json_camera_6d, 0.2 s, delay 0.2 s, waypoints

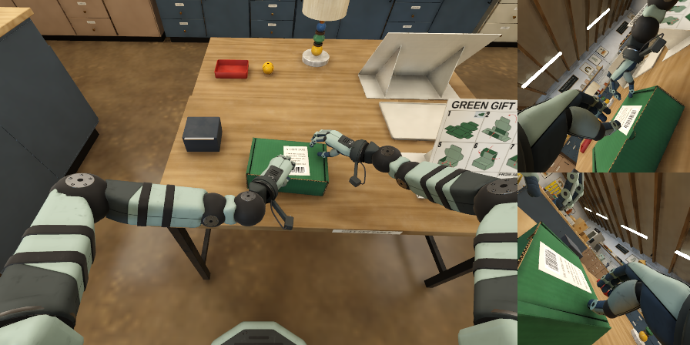R 181 -73 766, -47 16 87, -62 -76 -20, 25, tips 13 22 105, 18 58 105, 3 59 105, -11 59 102. L 75 4 664, 26 7 96, -42 91 4, 17, tips 20 -28 105, 18 -60 107, 3 -56 107, -10 -54 102. Base. Head 0 53. Camera 669, 0 -60 -80
{"right": {"position": [0.181, -0.073, 0.766], "rotation": [-0.632, 0.627, -0.455, -0.615, -0.763, -0.197], "gripper": 0.025, "thumb": [0.013, 0.022, 0.105], "index": [0.018, 0.058, 0.105], "middle": [0.003, 0.059, 0.105], "ring": [-0.011, 0.059, 0.102]}, "left": {"position": [0.075, 0.004, 0.664], "rotation": [0.871, 0.415, -0.264, -0.419, 0.907, 0.043], "gripper": 0.017, "thumb": [0.020, -0.028, 0.105], "index": [0.018, -0.060, 0.107], "middle": [0.003, -0.056, 0.107], "ring": [-0.010, -0.054, 0.102]}, "base": [0.000, 0.000, 0.000], "head": [-0.001, 0.919]}

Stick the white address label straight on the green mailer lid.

{"right": {"position": [0.180, -0.069, 0.771], "rotation": [-0.638, 0.619, -0.458, -0.616, -0.767, -0.180], "gripper": 0.034, "thumb": [0.013, 0.011, 0.105], "index": [0.017, 0.059, 0.106], "middle": [0.003, 0.058, 0.106], "ring": [-0.011, 0.060, 0.102]}, "left": {"position": [0.075, 0.003, 0.665], "rotation": [0.871, 0.415, -0.264, -0.419, 0.907, 0.042], "gripper": 0.025, "thumb": [0.048, -0.086, 0.063], "index": [0.022, -0.119, 0.083], "middle": [0.004, -0.126, 0.088], "ring": [-0.014, -0.119, 0.084]}, "base": [0.000, 0.000, 0.000], "head": [-0.002, 0.919]}
